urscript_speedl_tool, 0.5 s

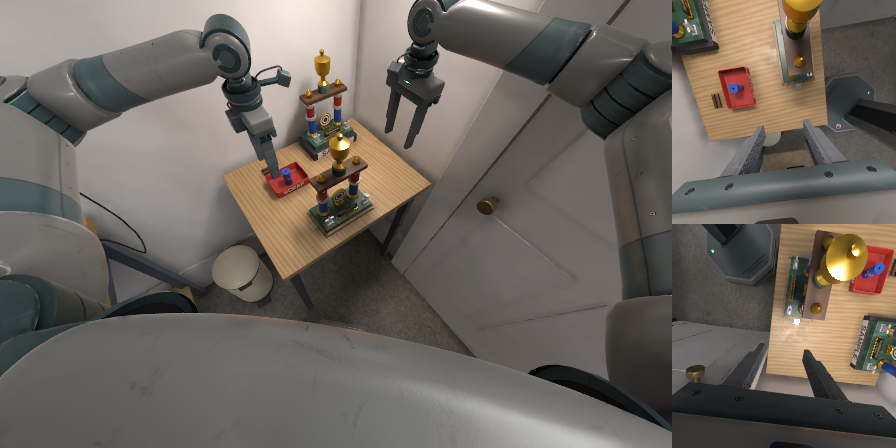R 177 419 536, 0 100 0, -57 0 82, 70. L -178 429 436, 0 100 0, 57 0 -82, 70. Base. Camera 727, 0 86 51, 100 0 0

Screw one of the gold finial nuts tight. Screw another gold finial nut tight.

speedl(in_tool([-0.001, 0.000, 0.000, 0.01, 0.01, -0.01]), a=5) # right
rq_move(116) # right
speedl(in_tool([0.001, 0.000, 0.000, 0.00, 0.00, 0.00]), a=5) # left
rq_move(116) # left
set_base([0.000, 0.000, 0.000])
